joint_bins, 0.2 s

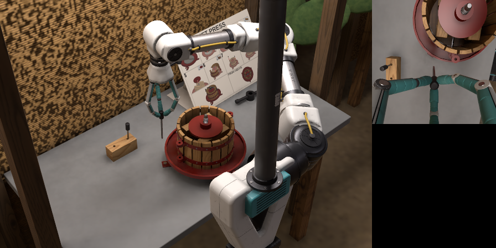R joints 114 35 -85 112 110 -98 -76, 519 -71 271, 2 1 -100, -91 41 -2, 11, tips 0 -10 199, 10 6 199, -11 7 199. Torso joints 313. Base. Camera -600 707 1422, 59 -46 -66, -63 -78 -1

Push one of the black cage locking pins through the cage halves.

135 139 133 142 139 124 142 0 128 128 128 128 128 128 128 128 128 128 128 128 128
